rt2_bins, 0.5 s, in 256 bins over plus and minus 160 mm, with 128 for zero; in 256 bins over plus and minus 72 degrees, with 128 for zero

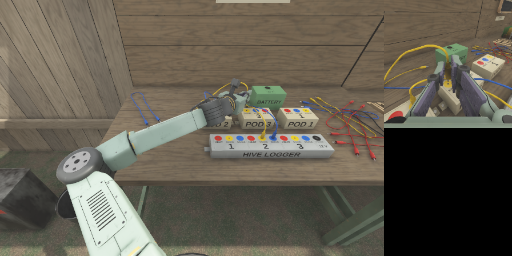R 845 -214 165, 76 -63 -18, -64 -77 0, 11. Base. Head 0 40. Camera 241 0 501, 77 0 -64, 0 -100 0

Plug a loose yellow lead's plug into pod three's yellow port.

0 129 127 118 128 128 128 255 128 128 128 128 128
